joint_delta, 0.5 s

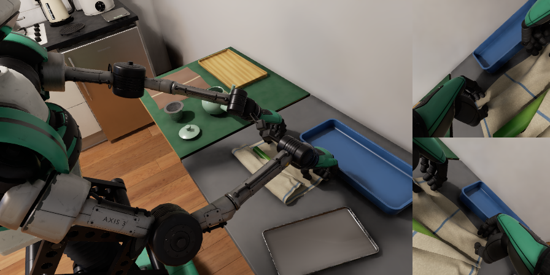R joints 42 20 -26 61 31 -54 1, 649 -229 13, 1 0 -100, 98 18 1, 19, tips 16 35 121, 21 68 124, 4 70 124, -13 69 122, -28 71 110. L joints 68 -3 -82 37 36 -48 53, 647 -39 14, 1 -1 -100, -100 7 -1, 20, tips 17 -34 121, 21 -68 124, 4 -70 124, -13 -69 122, -27 -71 109. Torso joints 305. Base. Camera 234 -616 692, 23 71 -66, 88 -44 -17

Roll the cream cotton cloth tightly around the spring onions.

R494502500504499499502488t500505499i500493499m500495500r500494500l500494500 L496505499510499494503487t500493499i500507499m500506500r500506500l500507500 B500500500
